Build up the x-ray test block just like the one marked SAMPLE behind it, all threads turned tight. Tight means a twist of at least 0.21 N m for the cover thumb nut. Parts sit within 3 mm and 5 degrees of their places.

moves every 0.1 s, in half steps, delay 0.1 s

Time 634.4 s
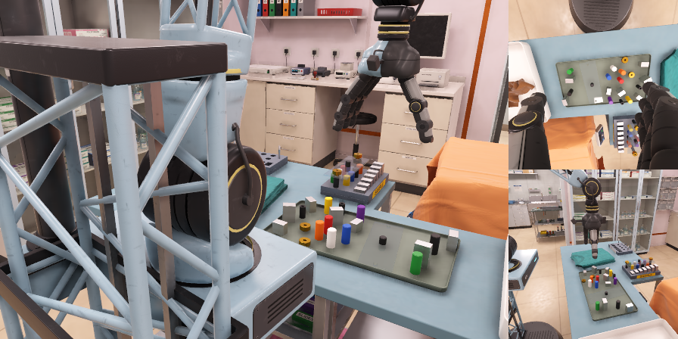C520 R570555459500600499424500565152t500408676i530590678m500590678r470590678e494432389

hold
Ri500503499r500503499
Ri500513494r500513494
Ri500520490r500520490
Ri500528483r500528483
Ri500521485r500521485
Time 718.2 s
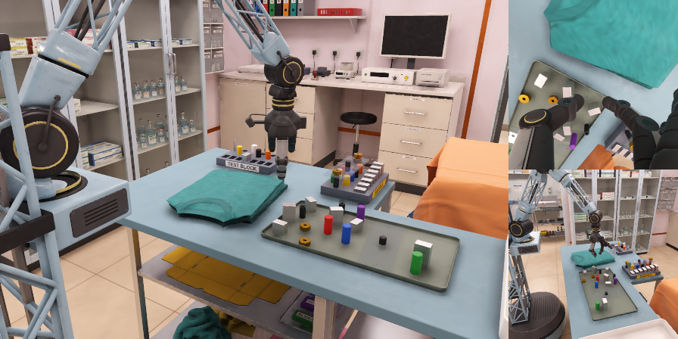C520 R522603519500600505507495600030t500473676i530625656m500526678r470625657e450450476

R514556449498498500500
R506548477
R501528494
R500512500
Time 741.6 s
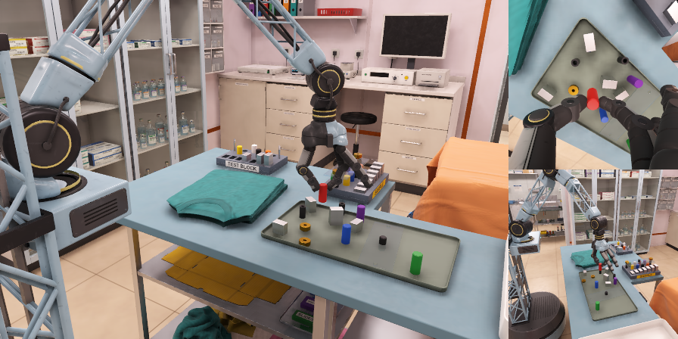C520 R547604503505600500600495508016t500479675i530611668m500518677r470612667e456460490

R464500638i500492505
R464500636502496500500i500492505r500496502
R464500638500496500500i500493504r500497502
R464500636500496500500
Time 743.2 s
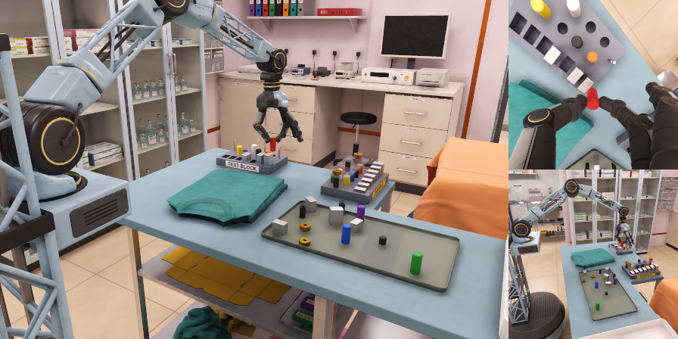C520 R518603613504600500598496518016t500479675i530594677m500518677r470595676e439491536

R471512618502496500500
R476530599
R483546570
R492552536
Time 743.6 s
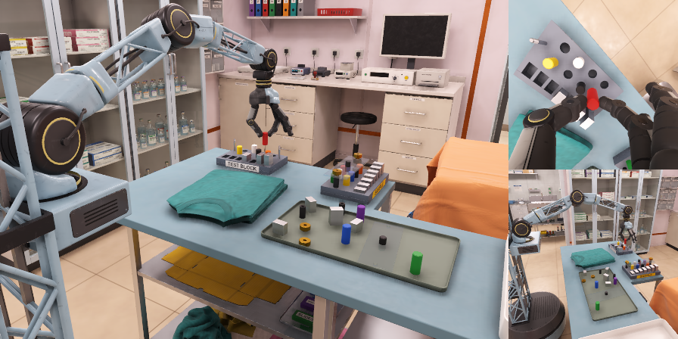C520 R512606638504600500598496520016t500479675i530594677m500518677r470595676e441511546

R500542510
R502522500
hold
hold
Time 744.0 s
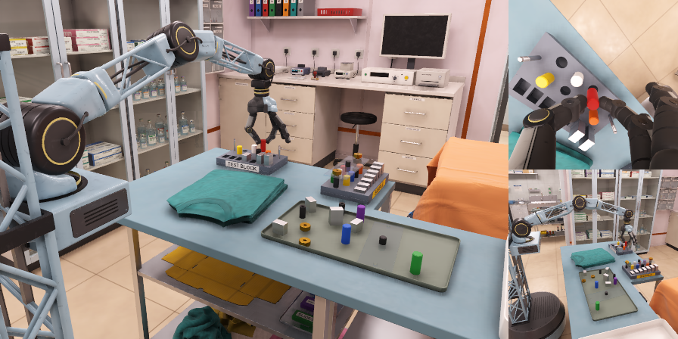C520 R511615642504600501598496520016t500479675i530594677m500518677r470595676e443519549

hold
hold
hold
R502506500
R504512499
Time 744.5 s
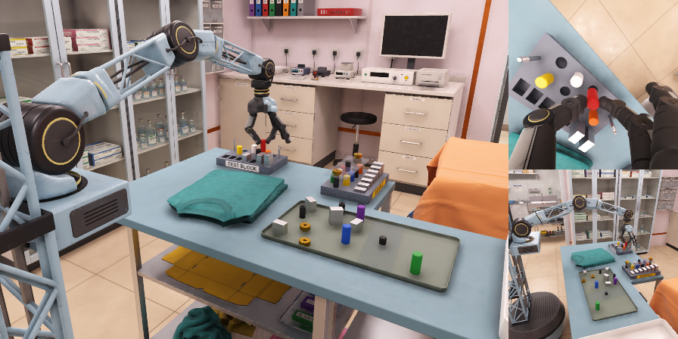C520 R511615642504600501598495521016t500479675i530594677m500518677r470595676e443519549

R504516499
R502516500
R500524500
R500532500
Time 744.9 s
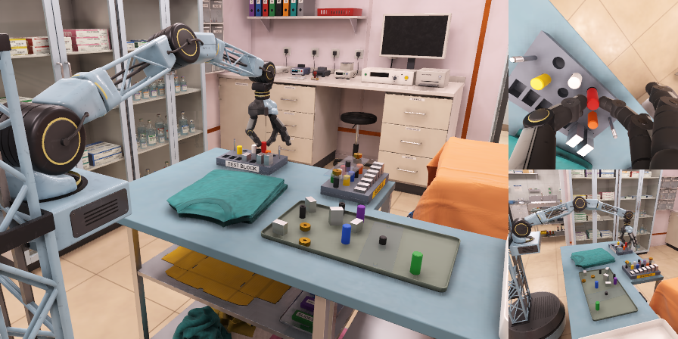C520 R511617642504600501598495521016t500479675i530594677m500518677r470595676e443521549

R500524500
hold
hold
R500500500
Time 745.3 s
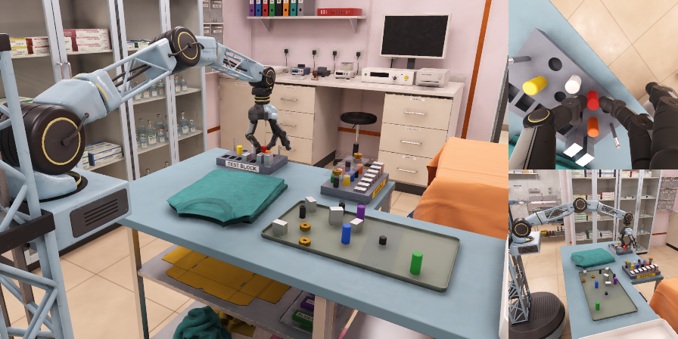C520 R511622642504600501598495521016t500479675i530594677m500518677r470595676e443523550

hold
R500500500t500507498m500490497
Rt500500501m500499500
Rt500499500m500501500
hold
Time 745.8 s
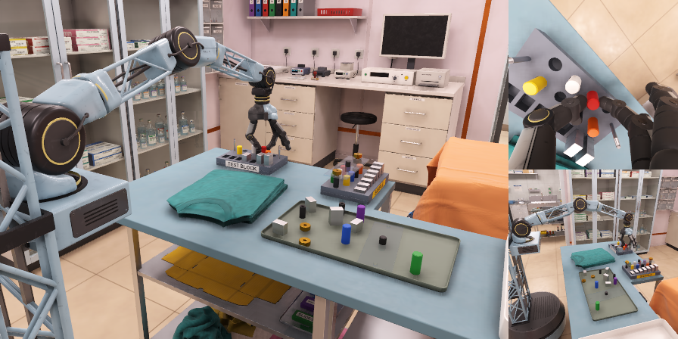C520 R511622642504600501598495521017t500478675i530594677m500519678r470595676e443523550

Rt500499499m500500499
Rm500501500
Rt500498500m500502500
Rt500498500
R500484500
R500456500i500513493m500502500r500512494
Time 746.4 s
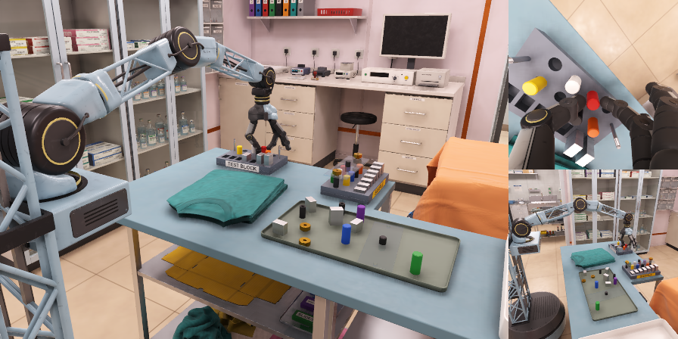C520 R511622642504600501598495521023t500475675i530594677m500522678r470595676e443523550

R507432483i500517491m500501500r500520489
R522424448t500500501i500521487r500520488
R538438413i500516489r500516489
R550464384t500500501i500512490r500512491
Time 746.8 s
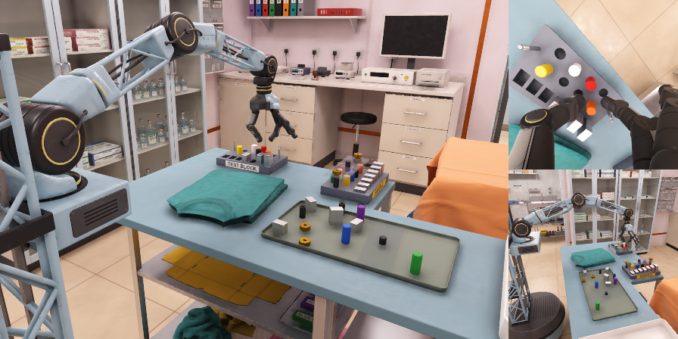C520 R514609636505600501598495520025t500475675i530613666m500523678r470614666e443513547

R554490371i500508493m500501500e504414453
R555498367r500504496
R557498367i500503497
R557500367r500502498
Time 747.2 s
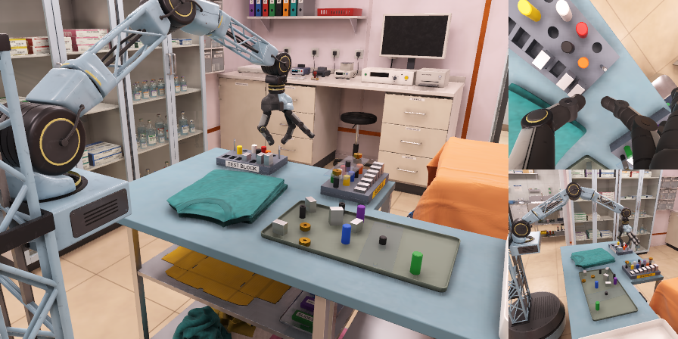C520 R526606607504600502598495520026t500475676i530623658m500524678r470621660e444491534

R557500369r500503497
R555500369r500503497
R557498369r500505496
R559500367
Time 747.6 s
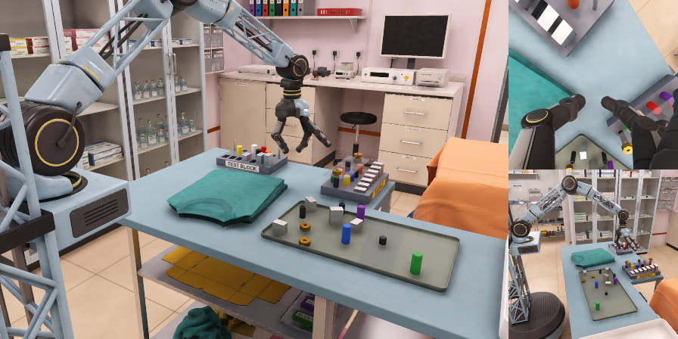C520 R536606584504600502598496520026t500475676i530624657m500524678r470620661e449483525

R557500367r500505496
R557500367r500504497
R557498369r500502498
R559500369
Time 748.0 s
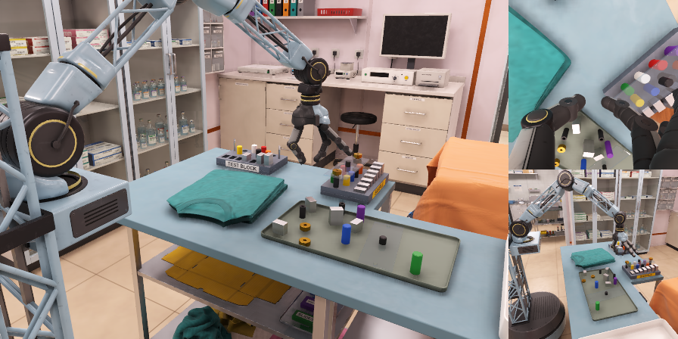C520 R548606557504600502598496520026t500475676i530624657m500524678r470625657e455476513

R557502369
R557502367e535490452
R553514378e536498458
R546532397
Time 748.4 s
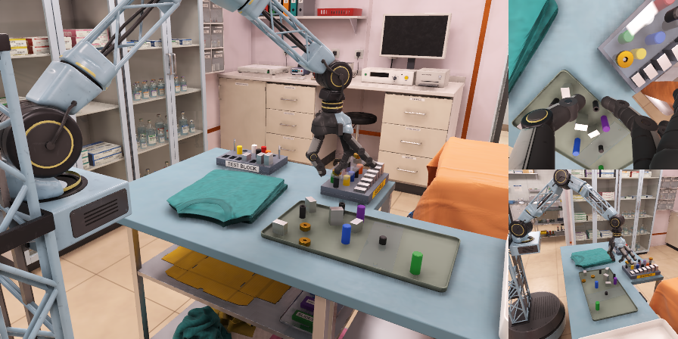C520 R560607530504600502598496520026t500475676i530624657m500524678r470623659e463473502

R531548428
R516550463498500498500
R503538491
hold
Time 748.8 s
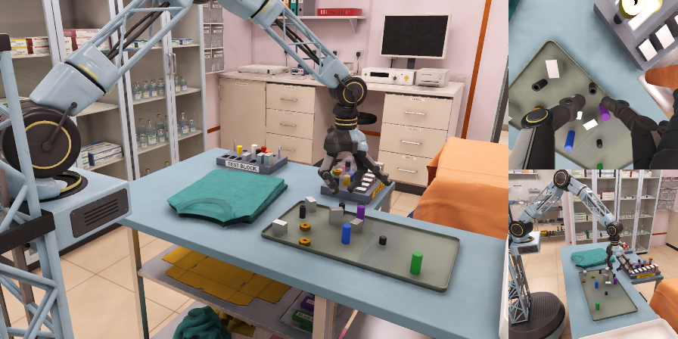C520 R565616517504600501598496521026t500475676i530624657m500524678r470623659e471476497

R500504500
hold
R500500500
R500504502
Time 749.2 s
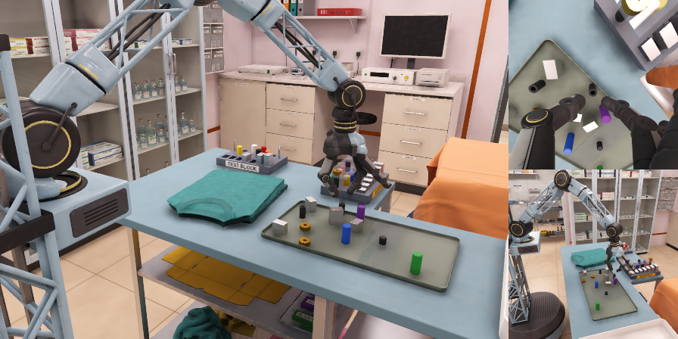C520 R565617517504600501598496521026t500475676i530624657m500524678r470623659e471477498

R500522502
R500542502498500502500
R500550502
R502542502t500502500m500499500r500502498
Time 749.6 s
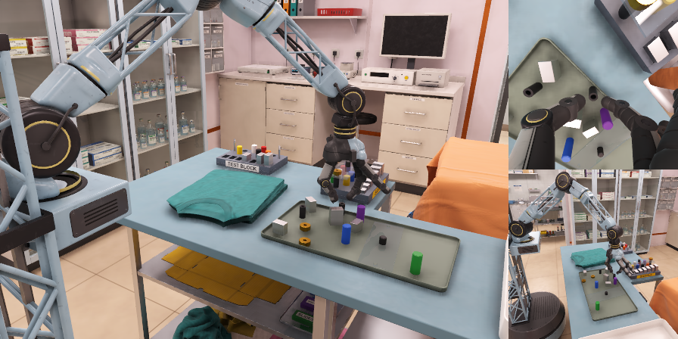C520 R565623518503600500598497521026t500475676i530624657m500524678r470623659e473480499

R500524500t500505500m500496500
R500510500t500505500
Rt500505500m500496500
Rt500505500m500496500
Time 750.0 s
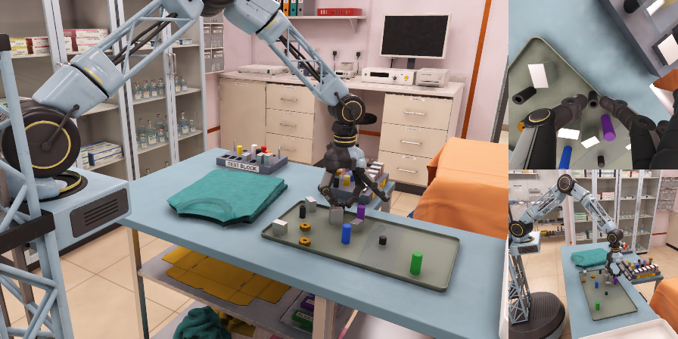C520 R565627518503600500598497521018t500479676i530624657m500520678r470622659e476483500

Rt500505500m500496500
R500500498t500501500m500499500
Rt500505498i500499502m500491497r500501499
Rt500510495i500496504m500483493r500497502
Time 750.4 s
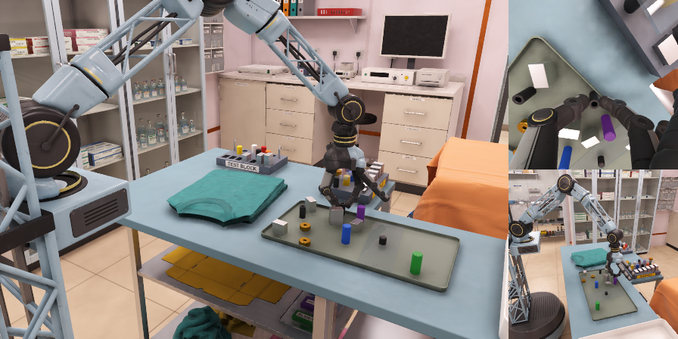C520 R565627518503600500598497521015t500481676i530624657m500519678r470622660e476483500

R500496500t500514494i500493506m500478491r500493505
R500472502500498500500i500493506m500480491r500492506
R499440504500494500500t500514495i500492506m500478491r500495504
R494402515500490498500i500492506r500498501
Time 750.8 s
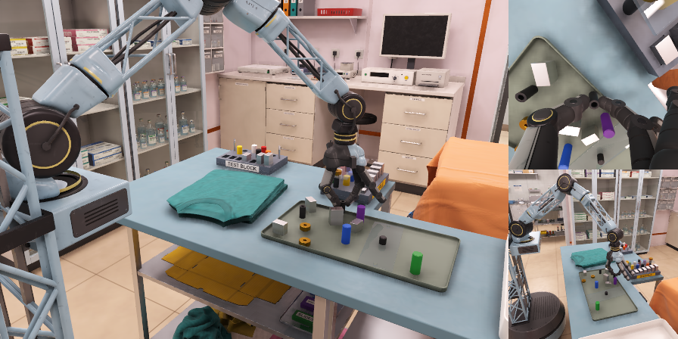C520 R565624518503600500598497521011t500483675i530618663m500518677r470610669e475482499

R488380528500486500500i500492506m500479491
R476386561500484500500i500492505
R466412591500482500500i500492505r500502498
R455454621500482500500i500492505
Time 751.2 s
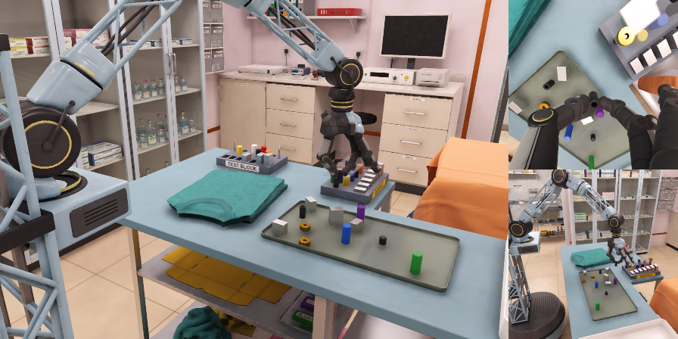C520 R562602526504600501595496531011t500483676i530608670m500518678r470604673e466472497

R451482634500482502500i500492504
R450500636500484502500
R452500636500484500500
R450500636500484500500i500496502
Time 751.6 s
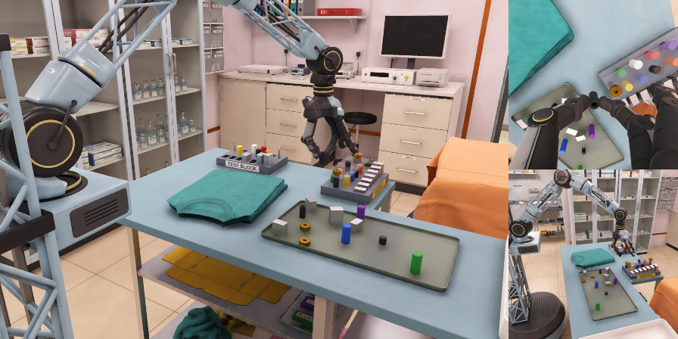C520 R553598553503600501591496542011t500483676i530599674m500518678r470602674e459472505

R450500636500482500500
R452502636502482500500
R452500636502482500500e479540558
R452498636502484500500
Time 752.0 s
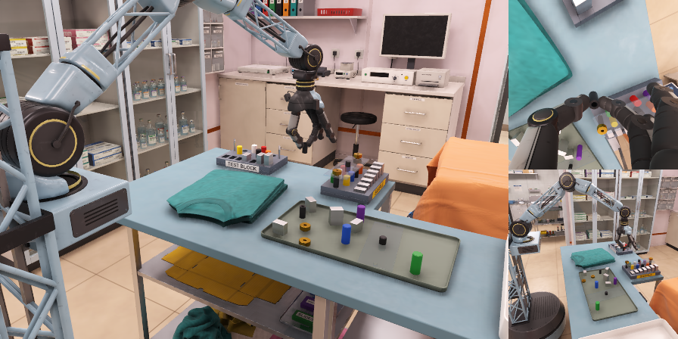C520 R543598580503600502585496553011t500483676i530596676m500518678r470602674e455478516

R452500636502484500500
R452500636502484500500
R451502632502484500500
R454508623502484500500
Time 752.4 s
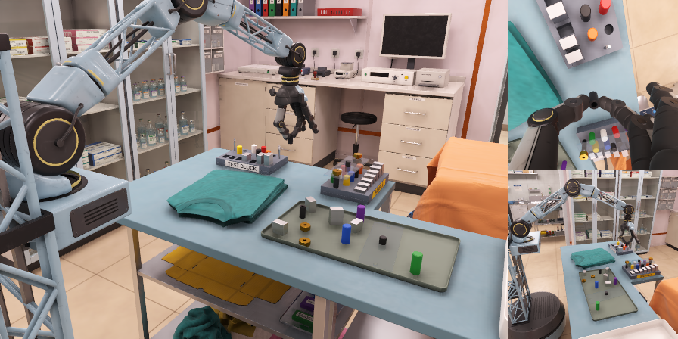C520 R533598608503600502578496562011t500483676i530595676m500518678r470602674e452489528

R462518604502486500500
R477528569502490500500
R488534536502494500500
R496524513
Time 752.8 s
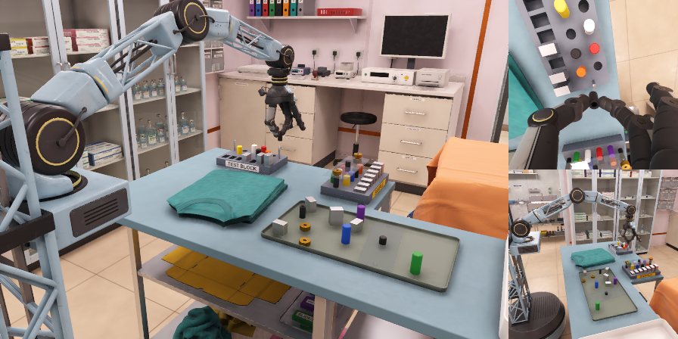C520 R526602626503600502573496569011t500483676i530595676m500518678r470602674e452503537

hold
hold
hold
hold
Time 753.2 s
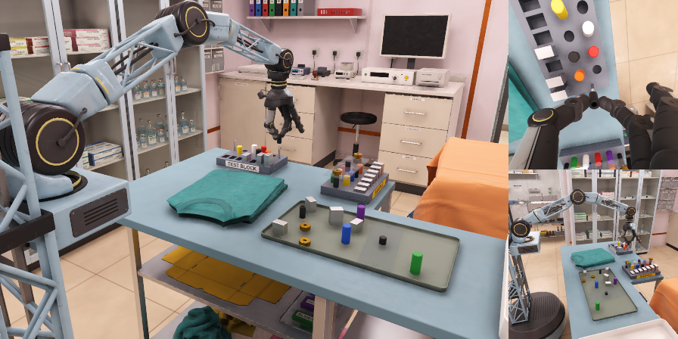C520 R525605627503600503572496569011t500483676i530595676m500518678r470602674e452505538

hold
R502500500
hold
R502500500
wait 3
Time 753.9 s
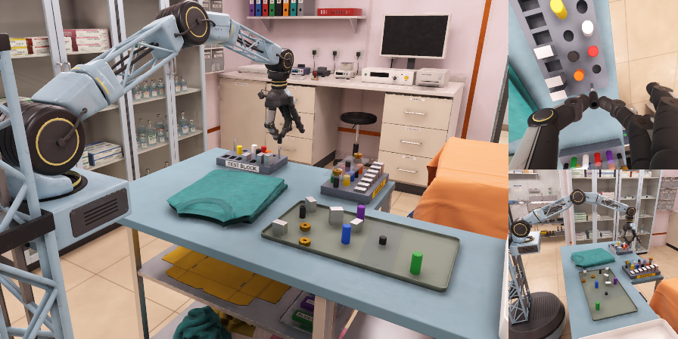C520 R526605627503600503572496569011t500483676i530595676m500518678r470602674e452505538

R500506500
R498510500
R498516500
R500518500
R500530500
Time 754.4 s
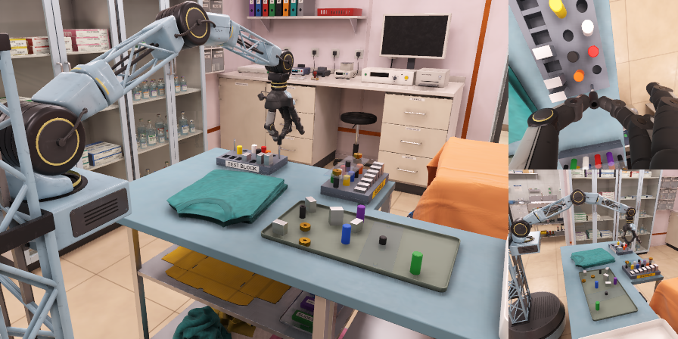C520 R526606627503600503572496569011t500483676i530595676m500518678r470602674e452506539

R500542500
R500548500
R500544500
R500538498
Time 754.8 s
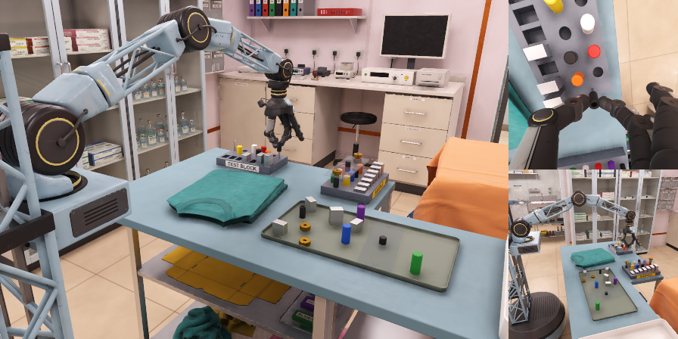C520 R526614627503600503572496569011t500483676i530595676m500518678r470602674e453509540

R500532498
R500520500
hold
hold
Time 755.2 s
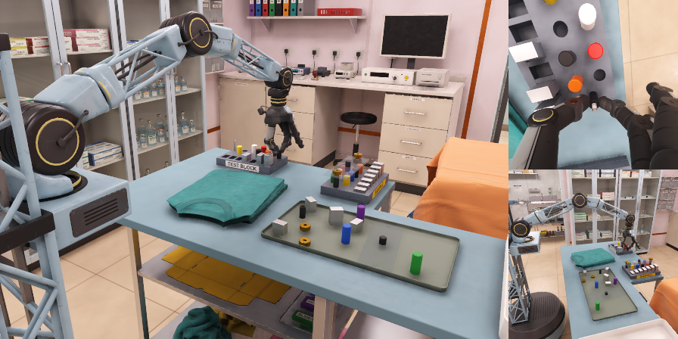C520 R526621627503600503572496569011t500483676i530595676m500518677r470602674e454512541

hold
Rt500510496i500499500m500483494r500505497
Rt500503499i500499500m500494498r500502499
Rt500499500i500501500m500501500r500501500
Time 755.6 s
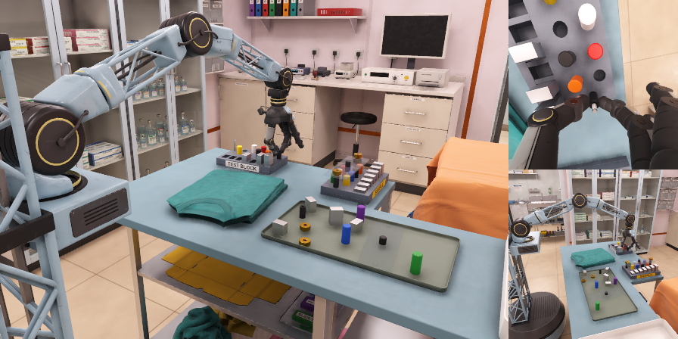C520 R526620627503600503572496569011t500483676i530595676m500518678r470602674e454512541

Ri500501500r500499500
Rt500499500
Rm500500499r500498502
Rt500496500i500505497m500503500r500501500
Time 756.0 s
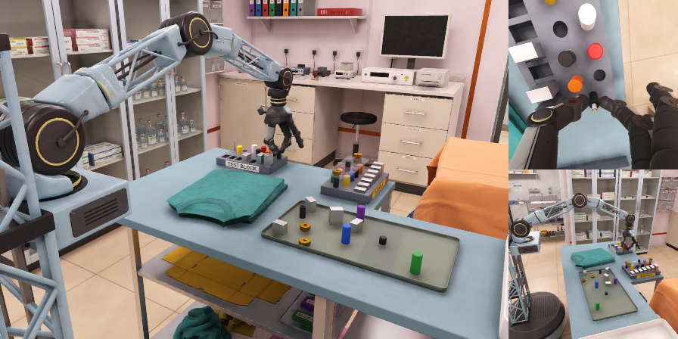C520 R526620627503600503572496569015t500481676i530596676m500520678r470601674e454512541

Rt500494500m500504500
Rr500502499
Ri500513492m500501500r500511493
R500494500t500499500i500518489m500499500r500512492
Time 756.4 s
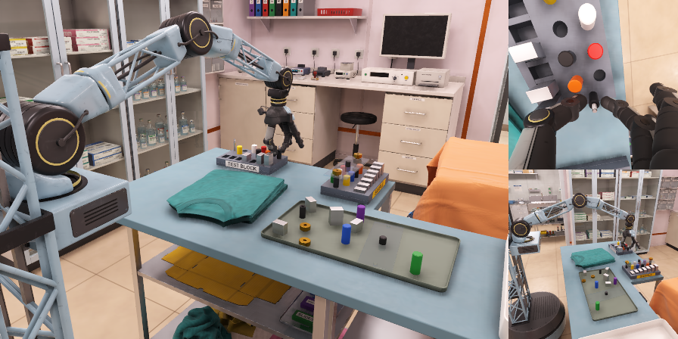C520 R526621627503600503572496569023t500476676i530600674m500523678r470603674e454512541

R500472500i500519488m500499500r500518487
R501444496t500498500i500512491m500501500
R506416477500504500500t500494500i500507494m500506500r500509492
R512410449500510500500t500491500i500504496m500509500r500505496
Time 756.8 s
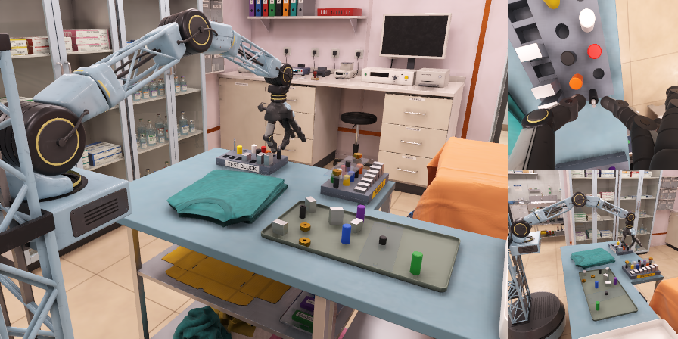C520 R526613627503600503572495569025t500475676i530620661m500523678r470619662e453506539

R524432413500516500500t500492500i500503497m500508500r500505496
R531468381498520500500
R536494364498520502500r500504496e495424448
R534500363498522502500e497432448
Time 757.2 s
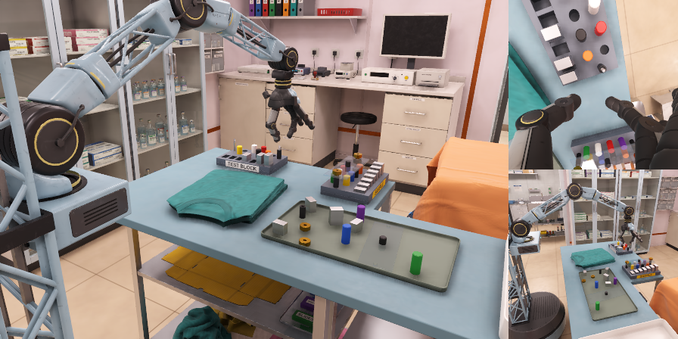C520 R530602611504600503579495562041t500467676i530624657m500532678r470623659e451492531

R534500363500522500500i500501500
R536500362498522500500
R536500364498522500500
R536500364498522500500
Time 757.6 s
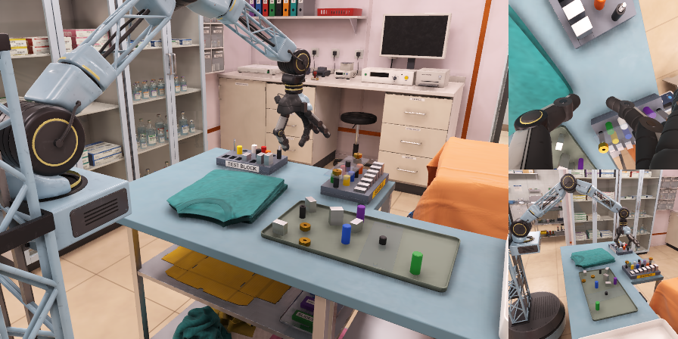C520 R537602584504600503587495549043t500466676i530625656m500532678r470624657e452479520

R536500364498522500500
R536498362498520500500
R536500364498520500500
R536500362500522500500
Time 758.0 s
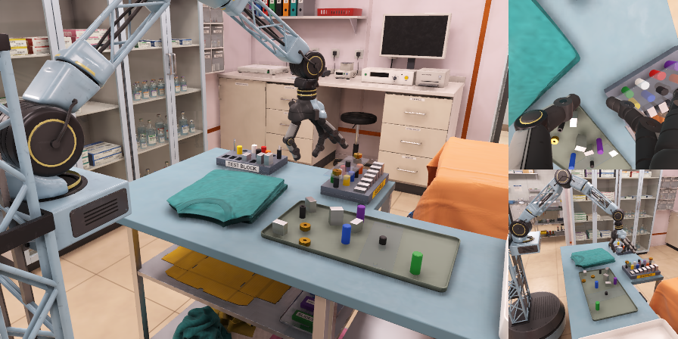C520 R544602556504600502593495535043t500466676i530625657m500532678r470625657e454471509

R536500362500522500500
R536500362498522500500
R535504367498522500500
R535512370498522500500
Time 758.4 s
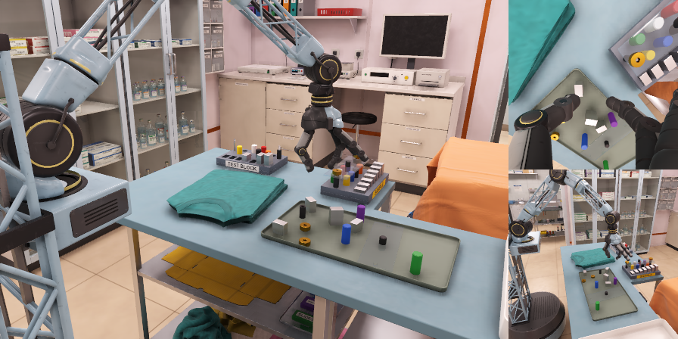C520 R552602528504600501598495521043t500466676i530625657m500532678r470625657e458466498

R530534388500520500500
R522554415500516500500
R513560453498512500500e531528503
R505550481498508500500e521526515
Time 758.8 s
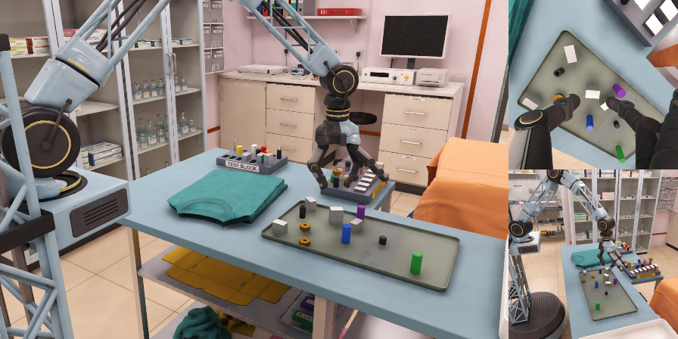C520 R558608505504600501600496507043t500466676i530625657m500532678r470625657e464466491

R500528498
hold
R500500500
hold
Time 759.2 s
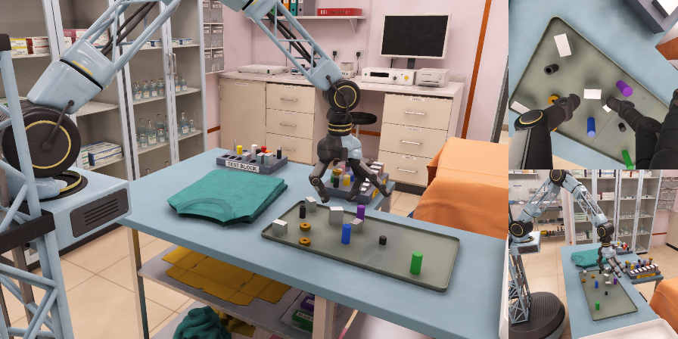C520 R558615503504600500600496503043t500466676i530625657m500532678r470625657e467470493

hold
hold
R500516500500502500500
R500534500
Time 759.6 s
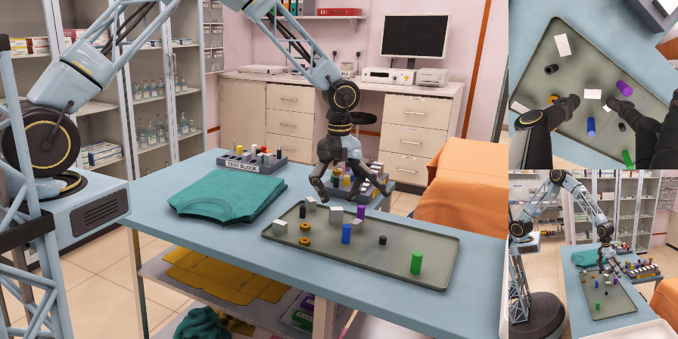C520 R558615503504600500600496503043t500466676i530625657m500532678r470625657e467470493

R500544500498502500500
R500536500t500502500m500499500
R500520502t500506500m500495500
R500510500
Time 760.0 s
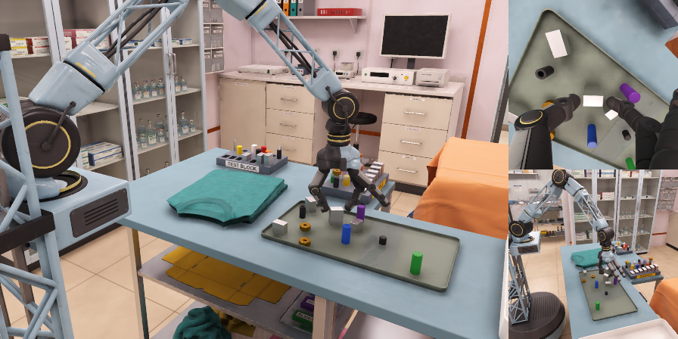C520 R558623503504600499600496502042t500466676i530625657m500532678r470625657e470474495

Rt500506500m500495500
Rt500501500m500495500
Rt500503499m500496499
Rt500508497i500497503m500488496r500495504
Rt500514495i500493506m500481493r500493506
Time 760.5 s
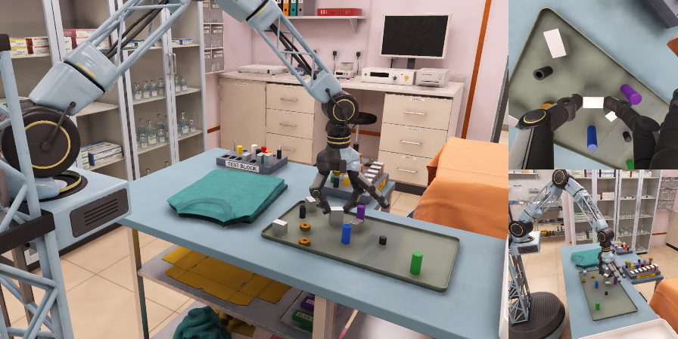C520 R558623503504600499600496502033t500471676i530625657m500527678r470624657e471474495

Rt500515495i500492507m500479493r500492506
R500494500500502500500t500515495i500492506m500479493r500492506
R500472502500510500500i500492506r500492506
R499440504500518500500i500492506r500492505
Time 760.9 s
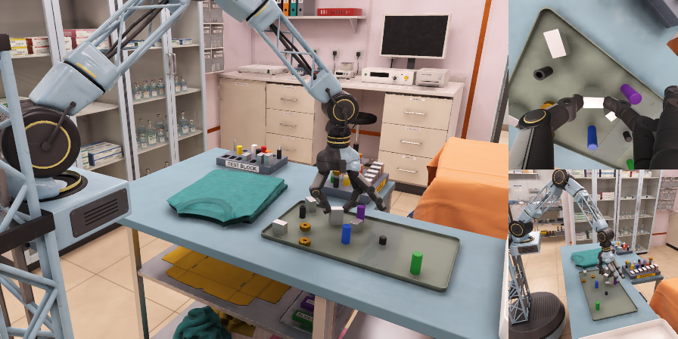C520 R558623503504600499600496501030t500473675i530615665m500526677r470615664e471474495

R494404511500534500500i500492505r500492505
R486382523500546500500i500493505r500492505
R472386551500554500500i500496502r500492505
R460406580500556502500i500496502r500492504
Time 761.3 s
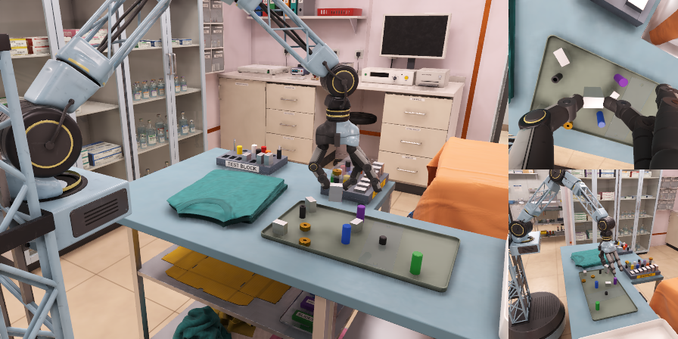C520 R557603506504600498597495476030t500473675i530607671m500526677r470605671e462467496

R449444608500556502500i500500499r500492504
R441476621498556502500r500493503
R436496628498556502500
R436502628500556502500
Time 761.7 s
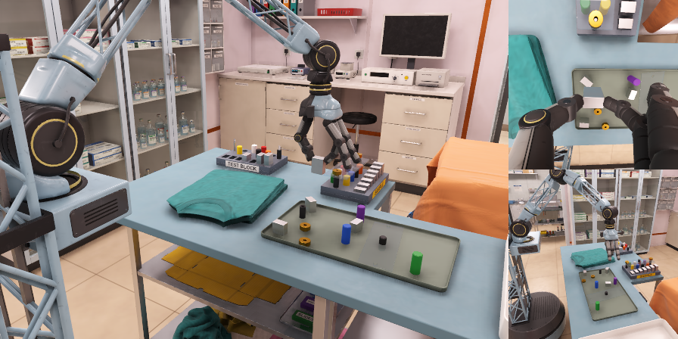C520 R546593528503600497580496440030t500473675i530601675m500526677r470596675e448464506

R436502628500556500500e441530573
R436500628500556500500e441534573
R436500630500556500500e442536568
R438500626500556500500e450538563
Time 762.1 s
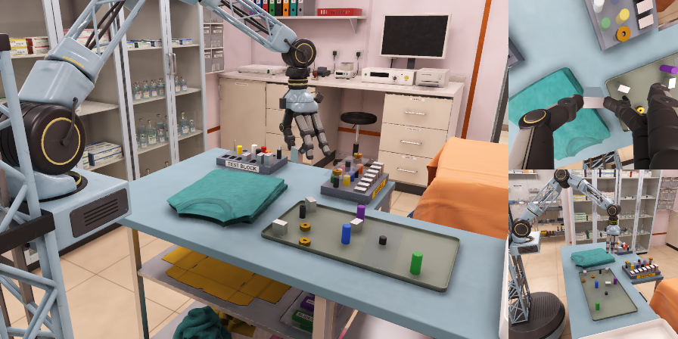C520 R533593554502600496550495414030t500473675i530601674m500526677r470595676e436470520

R440500626502556502500e451542559
R438500626502556502500
R438500626500556500500
R438500626500554500500
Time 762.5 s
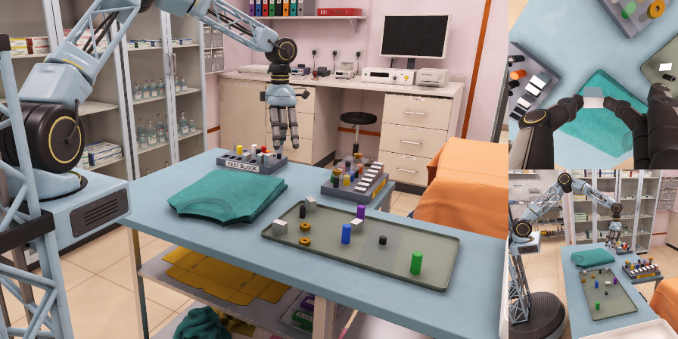C520 R520593579500600495513495401030t500473675i530601674m500526677r470595676e425479533

R438500628502554500500
R440502626502556500500
R439510624502556502500
R444526617500554502500
